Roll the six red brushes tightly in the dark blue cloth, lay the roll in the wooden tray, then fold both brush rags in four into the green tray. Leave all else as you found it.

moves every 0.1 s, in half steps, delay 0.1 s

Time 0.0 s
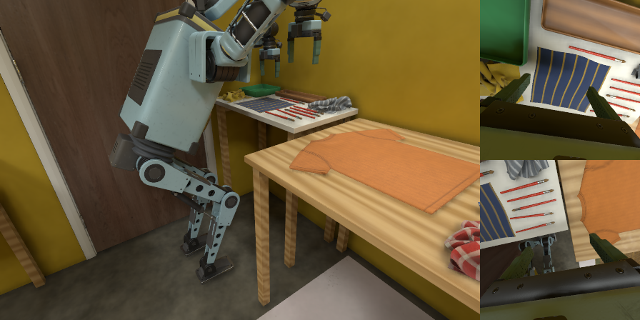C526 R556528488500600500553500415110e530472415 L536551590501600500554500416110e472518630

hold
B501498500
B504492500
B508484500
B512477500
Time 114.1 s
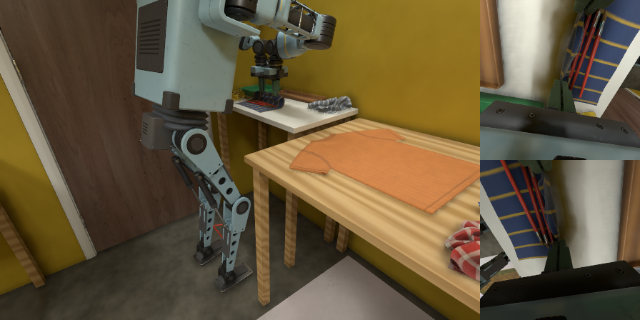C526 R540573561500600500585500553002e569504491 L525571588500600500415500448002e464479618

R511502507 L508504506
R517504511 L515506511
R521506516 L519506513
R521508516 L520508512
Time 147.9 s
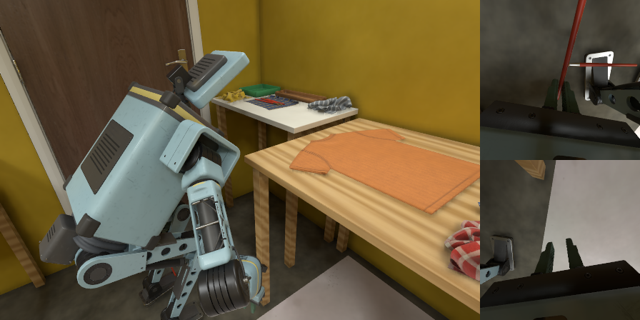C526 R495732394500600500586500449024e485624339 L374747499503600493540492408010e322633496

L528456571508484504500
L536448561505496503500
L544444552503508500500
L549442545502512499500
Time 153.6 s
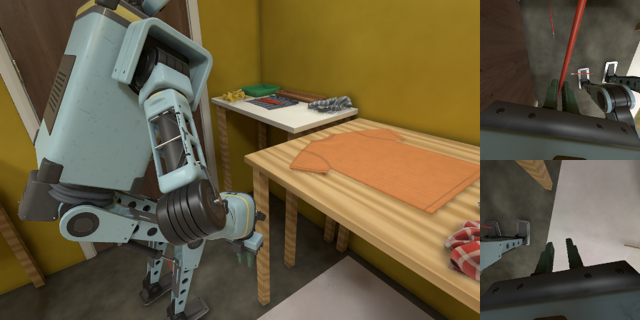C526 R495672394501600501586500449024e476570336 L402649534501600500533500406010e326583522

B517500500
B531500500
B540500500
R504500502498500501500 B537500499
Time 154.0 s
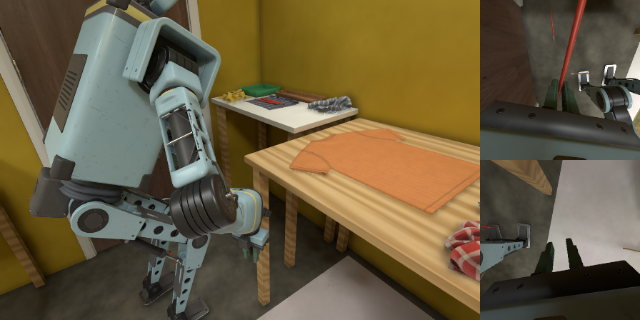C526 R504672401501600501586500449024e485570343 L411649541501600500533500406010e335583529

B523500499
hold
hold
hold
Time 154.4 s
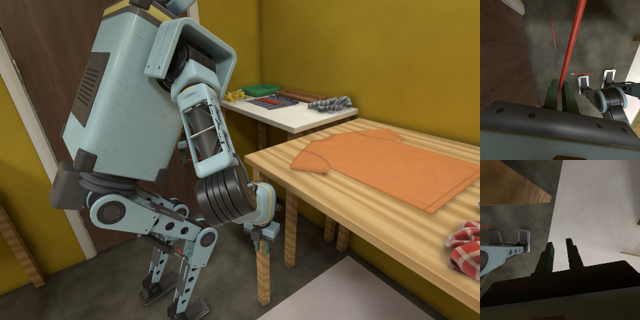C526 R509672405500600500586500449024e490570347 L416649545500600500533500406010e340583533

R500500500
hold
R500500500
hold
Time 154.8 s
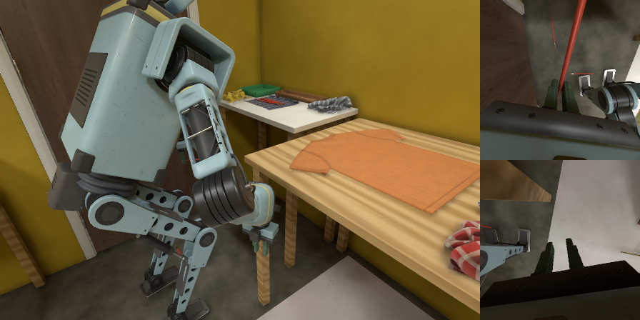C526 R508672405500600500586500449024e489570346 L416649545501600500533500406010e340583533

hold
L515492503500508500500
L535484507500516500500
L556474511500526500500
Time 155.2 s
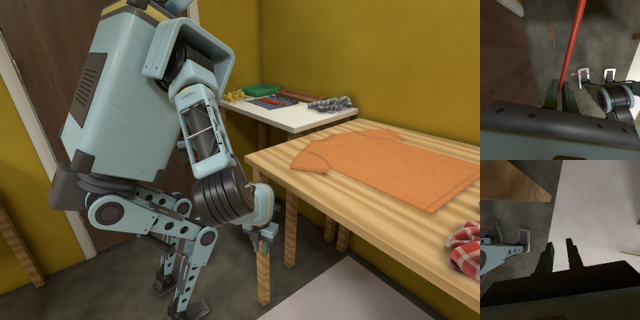C526 R508672405501600500586500449024e490570346 L418648545501600500529500404010e341584533

L570468515500534500500
L575466515500536500500
L577464514500536500500
L576464512500536500500
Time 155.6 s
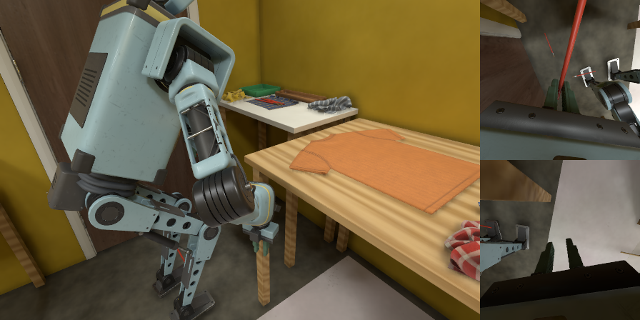C526 R508672405501600500586500449024e490570346 L433641548501600500504500400010e354588542

L575464515500536500500
L574464511500536500500
L574460504500536500500
L573456494503536497500
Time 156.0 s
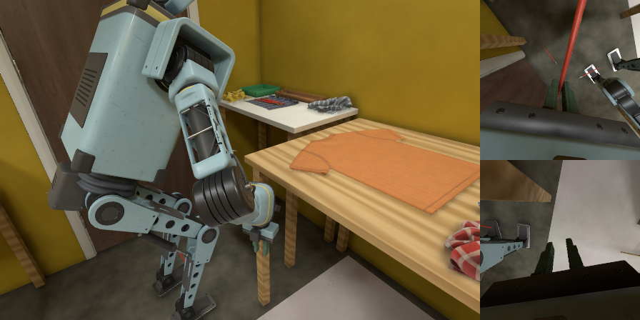C526 R508672405501600500586500449024e490570346 L450633551500600500477500403010e371590550

L572450486508534494500e571490529
L570446478508534491500e567472546
L569444473508534491500e569458557
L568444472508534491500e573448556
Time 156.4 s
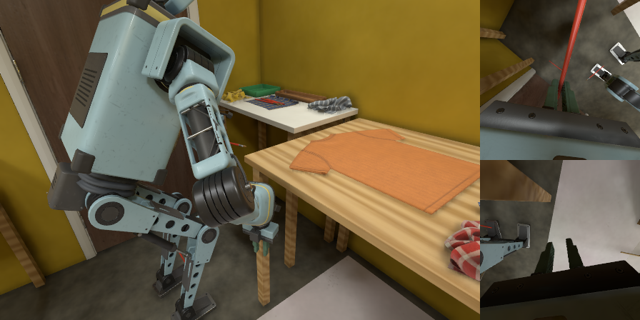C526 R508672405501600500586500449024e490570346 L466622547505600505452507413010e387588557

L566442470506534492500e574450545
L561438473506534492500e573446540
L553434476509532492500e569434544
L543426482511524488500e557426543
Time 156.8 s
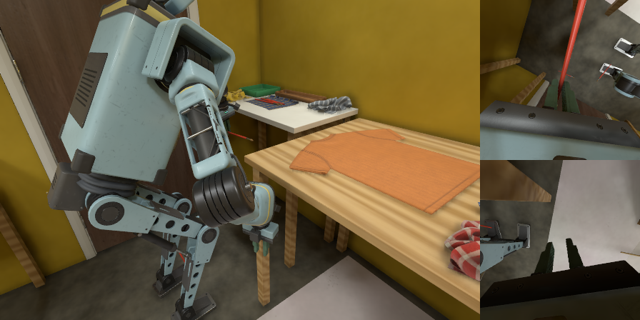C526 R508672405500600500586500449024e490570346 L480609541513599509432515429010e404576568

L535414489511516485500e548426538
L523408496513512484500e536418537
L517408501513510484500e528416534
L518408506513510484500e523416530
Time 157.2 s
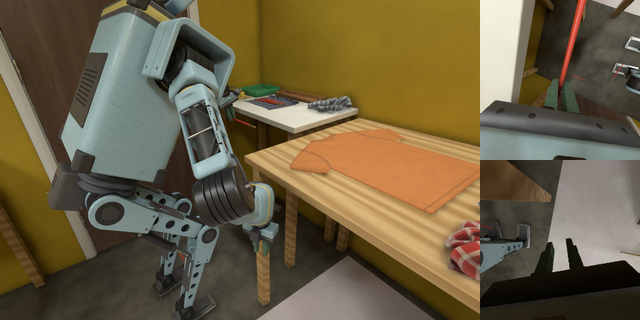C526 R508672405501600500586500449024e490570346 L486589539525595517426530440010e415559577

L522412513514510486500e519428523
L533428533509508489500e509448516
L547448552504508492500e497464513
L554472567
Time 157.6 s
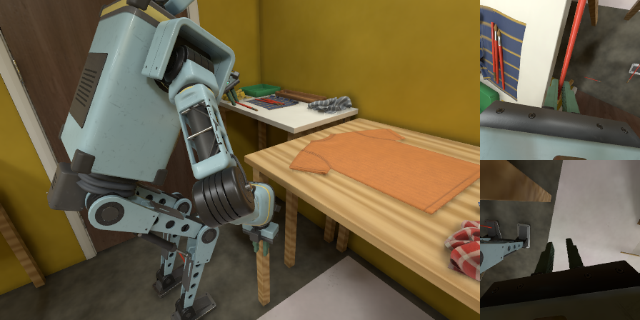C526 R508672405501600500586500449024e490570346 L492572544535591522425541448010e419544582

L553488573499504498500
L555494574499504498500
L555496574499504498500
L556496573499504498500
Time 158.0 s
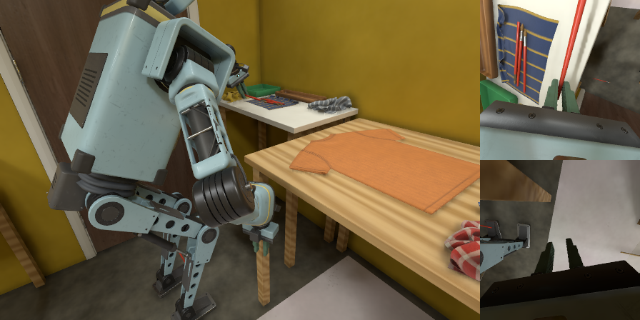C526 R508672405501600500586500449024e490570346 L504569560537591520424542450010e418540583

L556498573
L556500573500502497500
L558504572
L559508573
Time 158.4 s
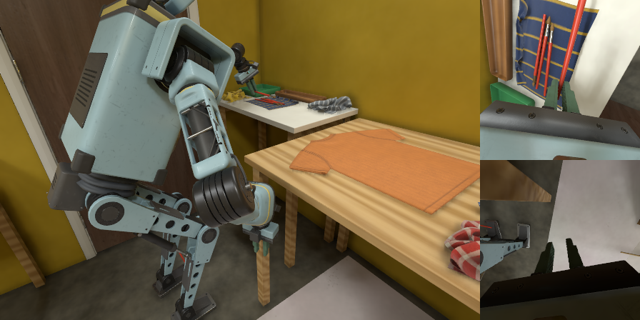C526 R508672405501600500586500449024e490570346 L519569578538591519423542451010e424538581

L559510570
L559510570
L557512567
L546510555
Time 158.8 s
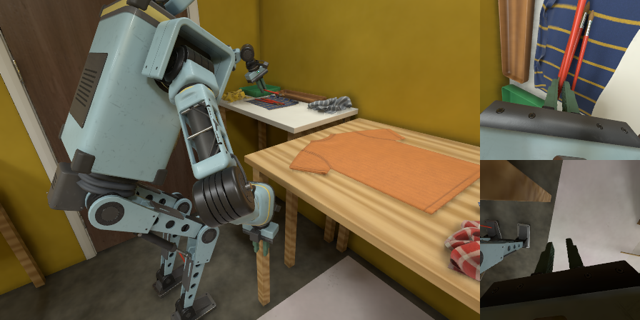C526 R508672405501600500586500449024e490570346 L531571593538591518423542451010e434535576

L533506540
L518502519
L507500505
hold
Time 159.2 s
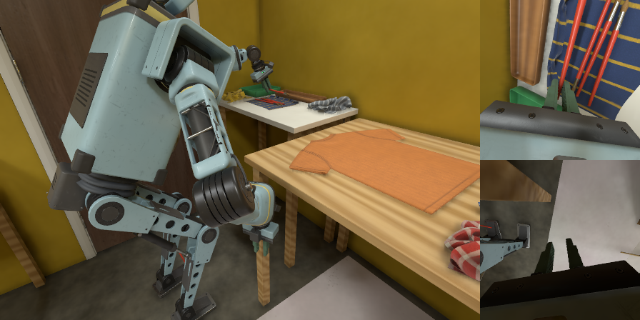C526 R508672405501600500586500449024e490570346 L536572599538591519423542452010e440533572

hold
L501508502
L503518503
L505526503
L505530503
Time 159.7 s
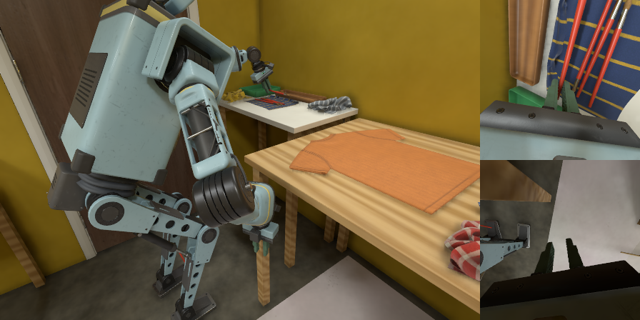C526 R508672405501600500586500449024e490570346 L536574599538590519424542452010e440534572

L504526502
L503518500
L501512502
L498510501
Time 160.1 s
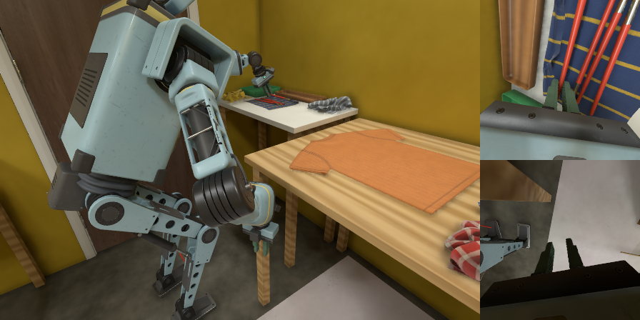C526 R508672405500600500586500449024e490570346 L537579600538590519423543452010e441536570

L500508500
L500506500
hold
hold
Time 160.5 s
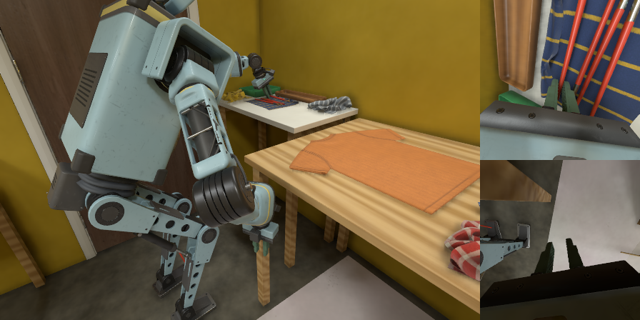C526 R508672405500600500586500449024e490570346 L537581600538590519423543452010e441537570

hold
hold
L500500500500500500506
hold
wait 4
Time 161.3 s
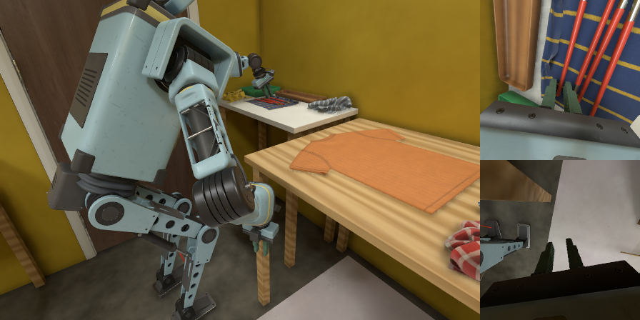C526 R508672405501600500586500449024e490570346 L537581600538590519424543452016e441537570

hold
hold
hold
L496490498
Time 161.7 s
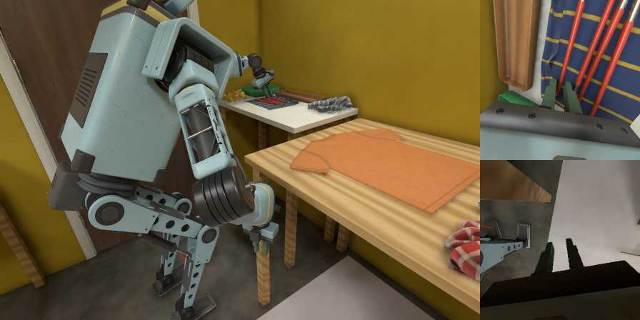C526 R508672405501600500586500449024e490570346 L537581600538590519424543452016e441537570

L493478495
L489464493
L488458492
L489464493
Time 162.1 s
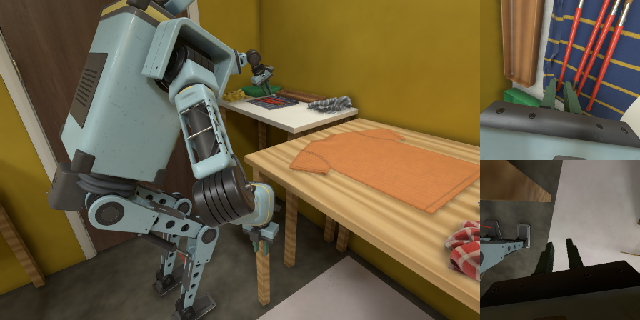C526 R508672405500600500586500449024e490570346 L535575599538590519424543452016e439536572

L491474495
L495488497
L499496498
hold
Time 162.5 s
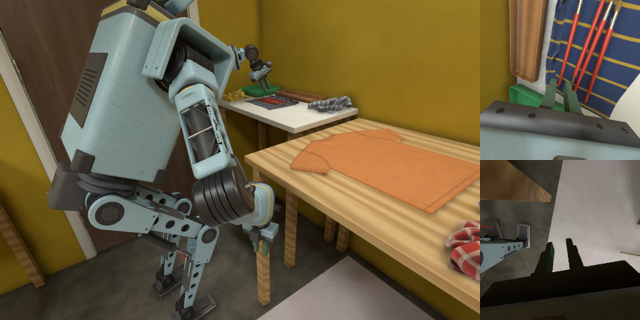C526 R508672405501600500586500449024e490570346 L533571598538590519424543452016e437534574

hold
L487498485
L475498467
L460496450e458510525
L450494435498500501503
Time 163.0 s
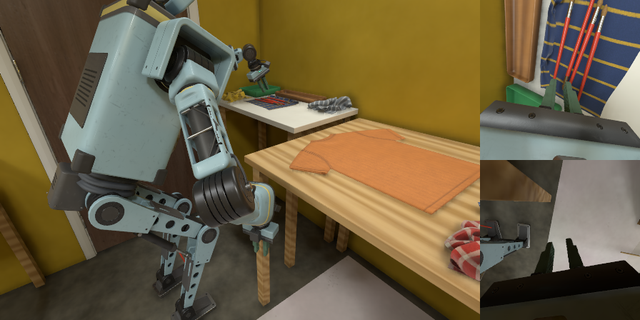C526 R508672405500600500586500449024e490570346 L530570593538590519424543452016e434536576

L444494427
L444496427
L444496427
L445498426
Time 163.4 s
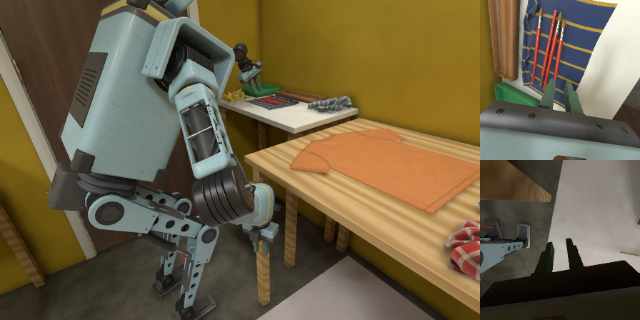C526 R508672405500600500586500449024e490570346 L518569577538590519424543451019e424539581

L447500427501498502500
L445504426501496502500e484506506
L445506426500496503500
L445504426500496503500
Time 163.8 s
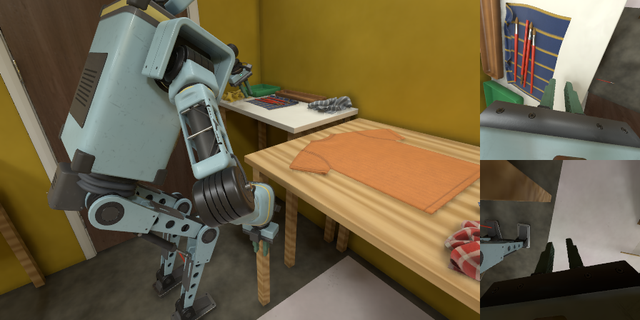C526 R508672405500600500586500449024e490570346 L505569561538590521425543450019e419541583

L447506427
L445512428501498502500
L448528434500494506500e505516493
L455548444495492509500e505504496
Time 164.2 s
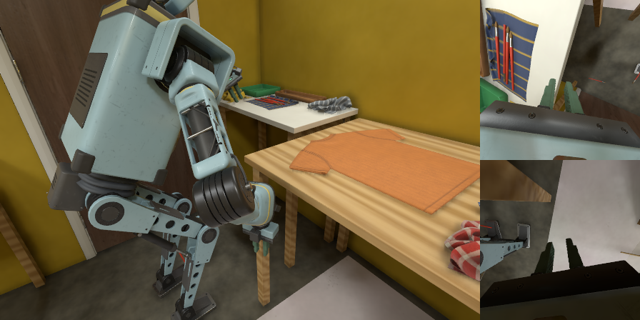C526 R508672405501600500586500449024e490570346 L493571545536590522425542449019e418544582

L466570463490492513500e496512498
L476584484486490514500
L482592494486490514500
L486592499487490516500
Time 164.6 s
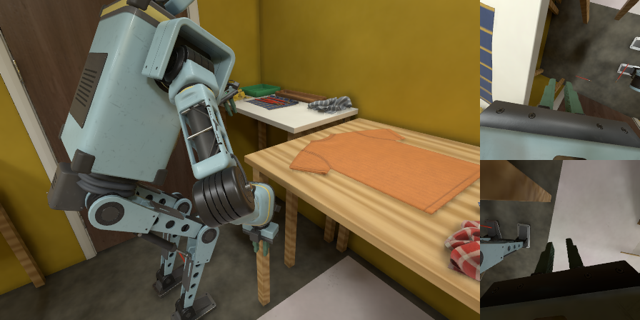C526 R508672405501600500586500449024e490570346 L486590539525596516426529439019e416551580

L486592499487490516500
L483592499487492513500
L482592500491496511500
L480590501492498509500
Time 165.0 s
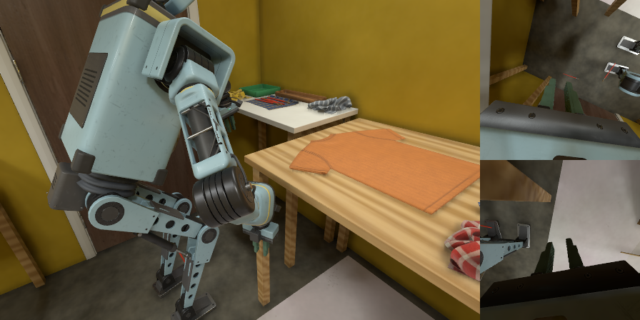C526 R508672405500600500586500449024e490570346 L483608538514598510427517434019e413558578

L480588501494500508500
L480588501495500509500
L480586501496500508500
L479588500495500507500
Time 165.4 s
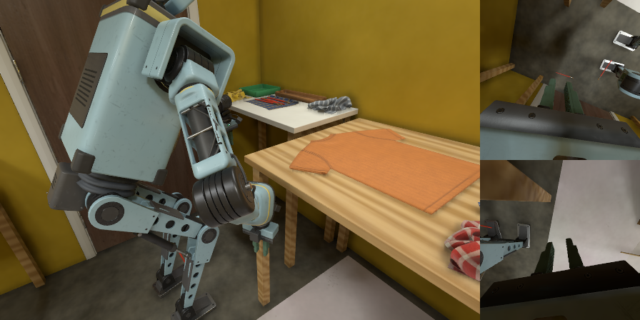C526 R508672405501600500586500449024e490570346 L479628539507600505427509433019e409565575

L477588501494500508500
L478586502494500508500
L483570501497500505500
L489550499498500504500
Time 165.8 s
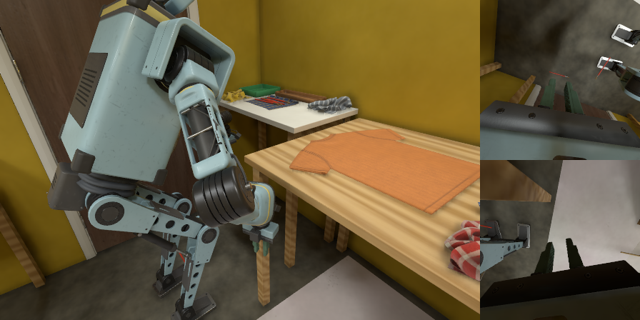C526 R508672405500600500586500449024e490570346 L474647539501600501426501432019e406572571

L494524500
L497506500
hold
hold
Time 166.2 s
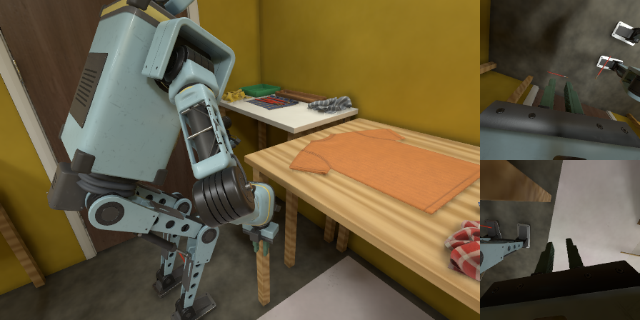C526 R508672405501600500586500449024e490570346 L473651539500600500426500432019e406574569

hold
hold
hold
L501498502
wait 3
Le494510492
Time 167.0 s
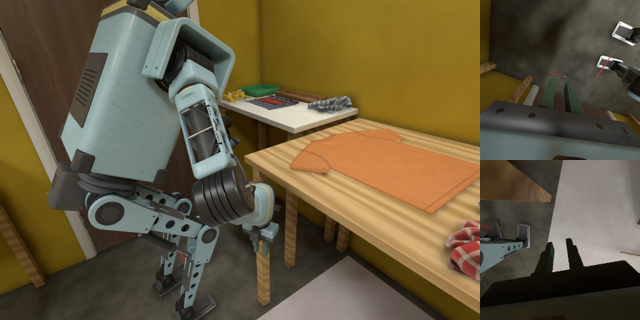C526 R508672405501600500586500449024e490570346 L473651539500600500426500432019e406574569

L502500499e482528479
Le476542465
Le475544461
Le477544457
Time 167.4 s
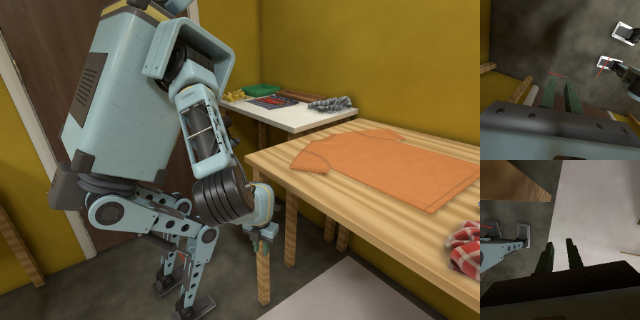C526 R508672405500600500586500449024e490570346 L473651539500600500426500432019e401582563

Le479542453
Le482540450
Le485538448
Le488536445
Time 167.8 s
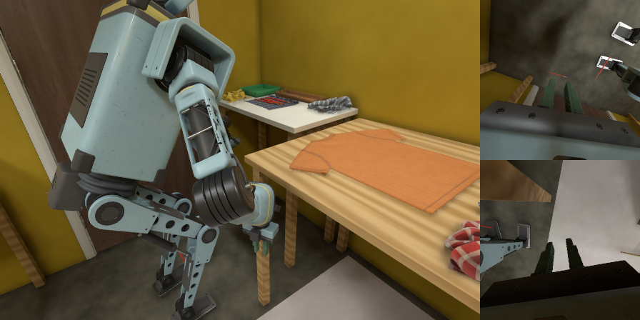C526 R508672405501600500586500449024e490570346 L473651539500600500426500432019e398588555

Le491534442
Le494532437
L502500499e497530434
Le501526436
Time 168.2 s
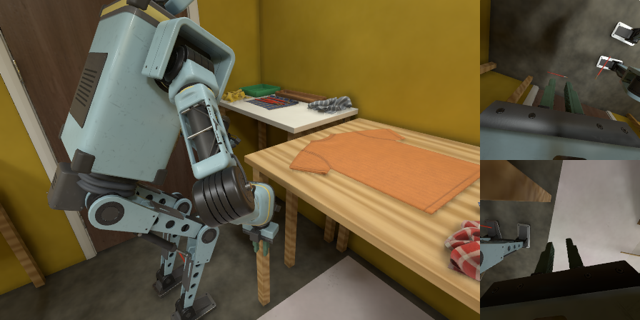C526 R508672405501600500586500449024e490570346 L473651539500600500426500432019e396596542

Le504522434
Le507518431
L500500500500500500500e510516434
Le508510457
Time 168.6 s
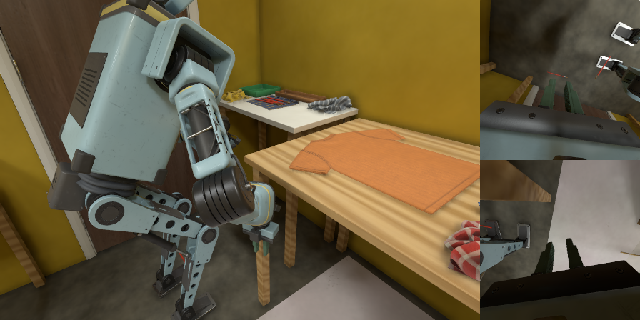C526 R508672405501600500586500449024e490570346 L473651539500600500426500432019e397601527

hold
hold
L483506499
L463512497
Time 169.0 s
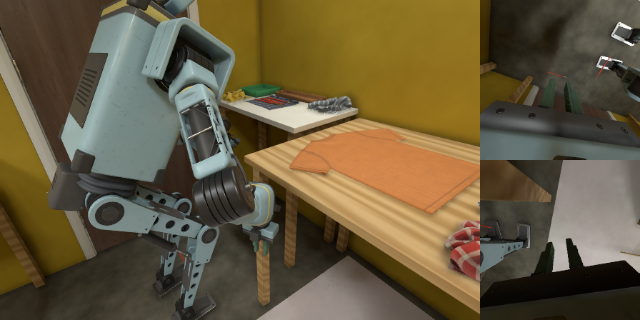C526 R508672405500600500586500449024e490570346 L473651539500600500426500432019e398602522

L442518496500502500500
L428522495500504500500
L421526496
L421526496500502500500
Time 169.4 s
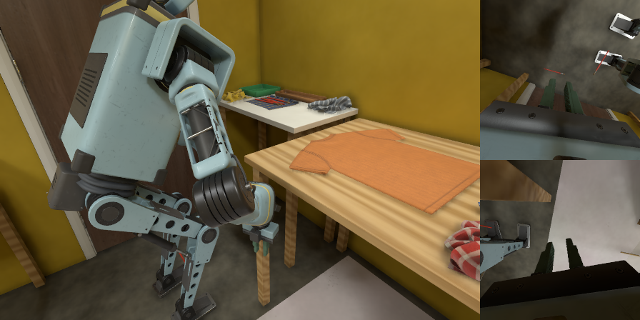C526 R508672405501600500586500449024e490570346 L457656538500600500425500434019e382603521

L420526494500504500500
L420526494e423486486
L420526494500502500500e425482485
L420526494500504500500e426478489
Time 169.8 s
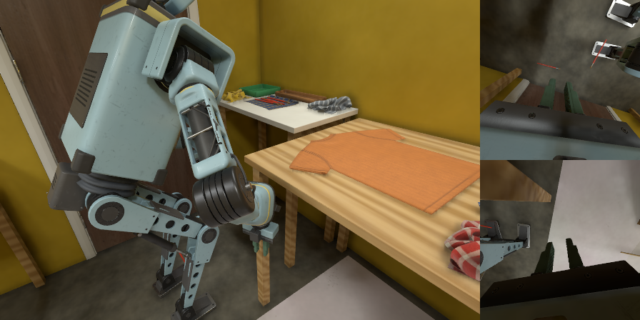C526 R508672405501600500586500449024e490570346 L441662537500600500424500435019e368601519

L421526496
L420526494500502500500
L420526494500502500500
L420524494500504500500
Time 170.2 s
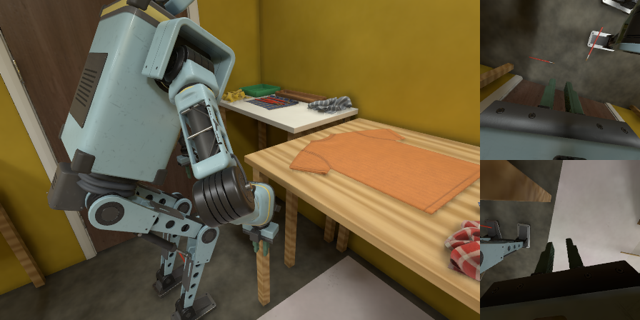C526 R508672405500600500586500449024e490570346 L423667536500600500422500437019e352595517

L420524494
L422526495500502500500
L436522496500502500500
L456514498500502500500
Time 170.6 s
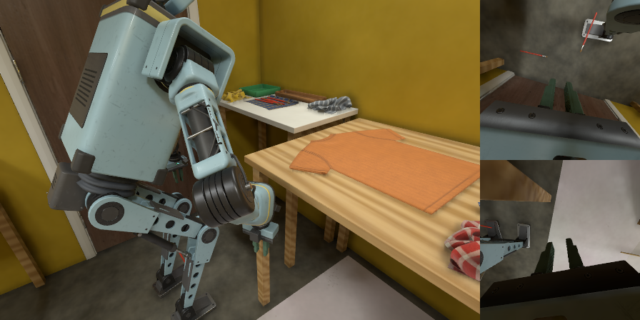C526 R508672405501600500586500449024e490570346 L406673535500600500421500439019e339587517

L476506499
L492502499
hold
hold
hold
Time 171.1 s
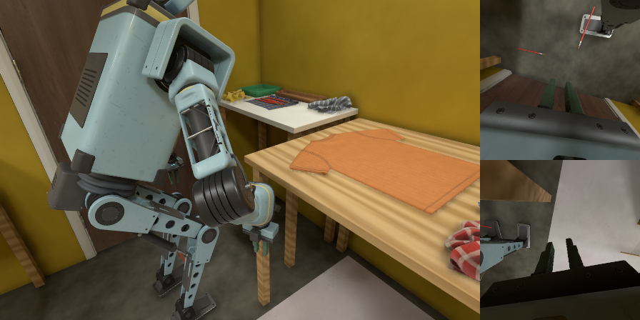C526 R508672405501600500586500449024e490570346 L402674535500600500421500439019e335584517

hold
R499506498 L500506500
R499514498e498512501 L499514498e501510510
R499524498e500524500 L499524498e498518520
R499532498e500532500 L499532498e498526523
